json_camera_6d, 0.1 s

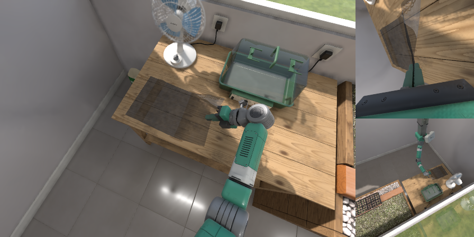R 144 -4 679, -65 0 76, 65 51 56, 2. Base. Camera 726, 0 -36 -93
{"arm": {"position": [0.144, -0.004, 0.679], "rotation": [0.387, -0.858, 0.337, 0.652, 0.513, 0.558], "gripper": 0.002}, "base": [0.000, 0.000, 0.000]}

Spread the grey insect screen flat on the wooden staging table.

{"arm": {"position": [0.146, -0.004, 0.679], "rotation": [0.387, -0.859, 0.336, 0.652, 0.513, 0.558], "gripper": 0.005}, "base": [-0.001, -0.046, -0.001]}
